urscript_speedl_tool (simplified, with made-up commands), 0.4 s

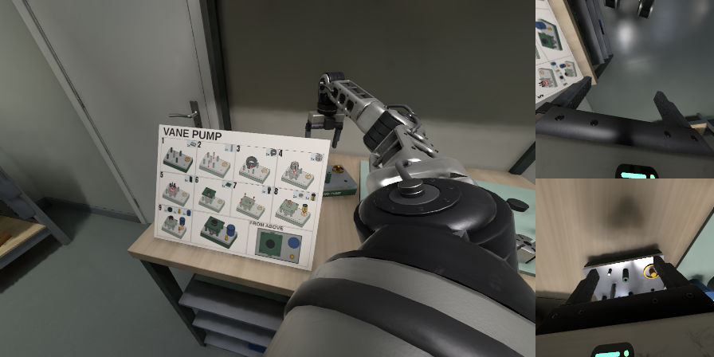R 197 314 643, 0 100 0, 99 0 13, 95. L -309 148 104, 0 100 0, -62 0 -79, 110. Base. Head -52 36. Camera 437, 0 59 81, 100 0 0

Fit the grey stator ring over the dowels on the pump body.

right: speedl(in_tool([-0.003, 0.005, 0.000, 0.00, 0.00, 0.00]), a=5)
right: rq_move(34)
left: speedl(in_tool([-0.001, -0.003, 0.001, 0.00, 0.00, 0.00]), a=5)
left: rq_move(0)
set_base([0.000, -0.001, -0.468])
set_head([0.00, 0.00])
